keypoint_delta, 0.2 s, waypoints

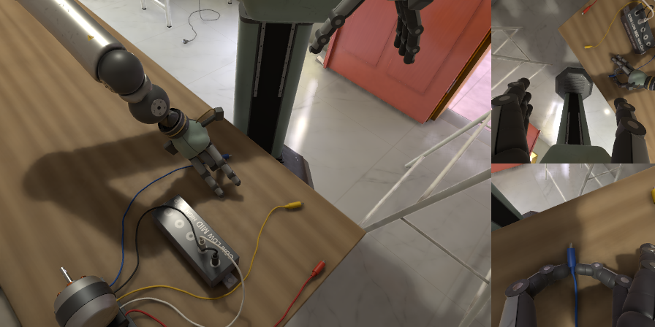R -21 629 507, 56 82 11, 33 -10 -94, 7, tips 0 -14 129, 23 98 133, 0 10 131, -23 100 132. L 212 288 484, 0 100 0, -100 0 -7, 126, tips 0 76 145, 23 -74 147, 0 -74 147, -23 -74 147. Base. Camera 634, 6 78 62, 100 -7 0

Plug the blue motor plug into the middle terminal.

R499488500503500494498501506t500506497i500494505m500490495r500494505 L500500500500500500500500500 B500500500
